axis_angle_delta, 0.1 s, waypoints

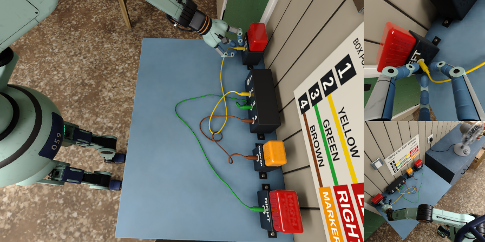R 679 371 51, 81 3 -58, -58 -3 -81, 27, tips 0 -21 146, 19 11 146, -19 11 147. Base. Camera 491 -191 628, -1 39 -92, 100 3 0

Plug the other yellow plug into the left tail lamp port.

position: -1.3 0.0 1.5; rotation: -0.09 -0.80 -0.60 0.2; gripper: 3.2; thumb: 0.0 -0.4 0.1; index: 0.3 0.2 0.0; middle: -0.3 0.1 0.0
base: 0.0 0.0 0.0
